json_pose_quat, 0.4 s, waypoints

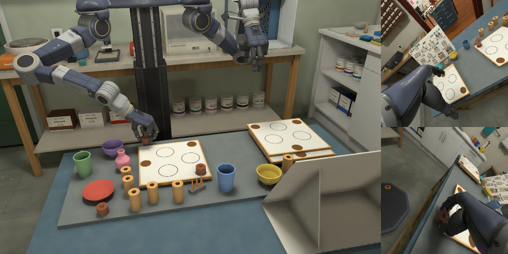R 341 -59 51, 0 0 -100, 1 100 0, 27, tips 15 25 124, 24 67 126, 6 68 125, -9 40 60, -21 39 54. L 300 380 300, 0 0 -100, -100 0 0, 96, tips 15 12 123, 23 -106 124, 6 -106 125, -10 -40 66, -21 -39 60. Base. Camera 1370 -43 649, -86 14 -48, 18 98 -3
{"right": {"position": [0.341, -0.059, 0.051], "rotation": [0.000, 0.005, 1.000, -0.002], "gripper": 0.027, "thumb": [0.015, 0.025, 0.124], "index": [0.024, 0.067, 0.126], "middle": [0.006, 0.068, 0.125], "ring": [-0.009, 0.040, 0.060], "little": [-0.021, 0.039, 0.054]}, "left": {"position": [0.300, 0.380, 0.300], "rotation": [0.002, 0.707, -0.707, 0.000], "gripper": 0.096, "thumb": [0.015, 0.012, 0.123], "index": [0.023, -0.106, 0.124], "middle": [0.006, -0.106, 0.125], "ring": [-0.010, -0.040, 0.066], "little": [-0.021, -0.039, 0.060]}, "base": [0.000, 0.000, 0.000]}

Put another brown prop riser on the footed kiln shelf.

{"right": {"position": [0.357, -0.009, 0.073], "rotation": [-0.001, 0.079, 0.997, -0.003], "gripper": 0.012, "thumb": [0.016, 0.036, 0.122], "index": [0.023, 0.060, 0.124], "middle": [0.006, 0.062, 0.123], "ring": [-0.009, 0.041, 0.057], "little": [-0.021, 0.040, 0.052]}, "left": {"rotation": [0.002, 0.707, -0.707, -0.001], "little": [-0.021, -0.038, 0.060]}}
